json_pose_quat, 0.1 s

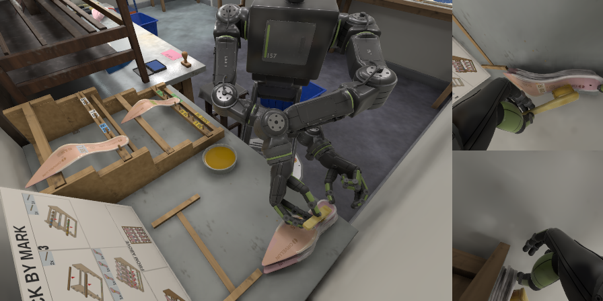R 564 219 841, 96 -1 -27, 4 99 10, 41, tips 14 19 125, 24 74 125, 7 74 125, -10 40 66, -22 39 59. L 666 115 918, 45 86 -22, -50 45 74, 4, tips 12 -38 123, 21 -55 127, 4 -58 126, -12 -58 121, -28 -65 110. Base. Camera 928 -15 1387, -65 -16 -75, -23 97 -1
{"right": {"position": [0.564, 0.219, 0.841], "rotation": [0.604, 0.046, 0.795, 0.026], "gripper": 0.041, "thumb": [0.014, 0.019, 0.125], "index": [0.024, 0.074, 0.125], "middle": [0.007, 0.074, 0.125], "ring": [-0.010, 0.040, 0.066], "little": [-0.022, 0.039, 0.059]}, "left": {"position": [0.666, 0.115, 0.918], "rotation": [0.352, -0.091, 0.776, 0.516], "gripper": 0.004, "thumb": [0.012, -0.038, 0.123], "index": [0.021, -0.055, 0.127], "middle": [0.004, -0.058, 0.126], "ring": [-0.012, -0.058, 0.121], "little": [-0.028, -0.065, 0.110]}, "base": [0.000, 0.000, 0.000]}

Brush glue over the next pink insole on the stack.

{"right": {"position": [0.565, 0.217, 0.837], "rotation": [0.600, 0.049, 0.798, 0.029], "thumb": [0.023, 0.018, 0.125], "index": [0.023, 0.075, 0.125], "middle": [0.007, 0.075, 0.125], "ring": [-0.010, 0.040, 0.067], "little": [-0.021, 0.039, 0.059]}, "left": {"position": [0.697, 0.094, 0.927], "rotation": [0.350, -0.092, 0.776, 0.517], "gripper": 0.000, "thumb": [0.014, -0.051, 0.118], "index": [0.020, -0.047, 0.124], "middle": [0.004, -0.058, 0.125], "ring": [-0.011, -0.053, 0.119]}}
